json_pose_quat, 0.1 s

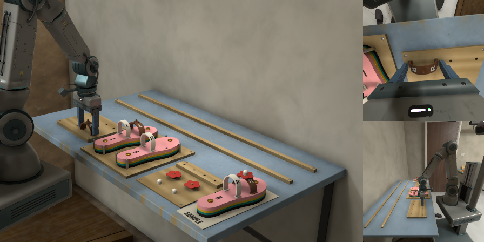R 369 5 33, 0 0 -100, 21 98 0, 84. Base. Camera -775 -1236 719, 75 55 -37, 60 -80 3
{"arm": {"position": [0.369, 0.005, 0.033], "rotation": [0.000, 0.107, 0.994, 0.001], "gripper": 0.084}, "base": [0.000, 0.000, 0.000]}

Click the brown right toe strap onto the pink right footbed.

{"arm": {"position": [0.369, 0.004, 0.030], "rotation": [0.001, 0.106, 0.994, 0.001]}}
